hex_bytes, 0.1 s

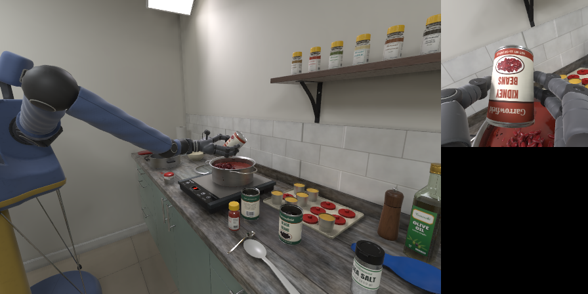R 59 206 994, 96 3 27, 24 41 -88, 65, tips 0 -48 177, 15 40 178, -15 40 178. Base. Camera 468, -1 22 98, 100 3 0

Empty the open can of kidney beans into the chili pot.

81085482B7A179697BABC800800800800800800800800800800800800
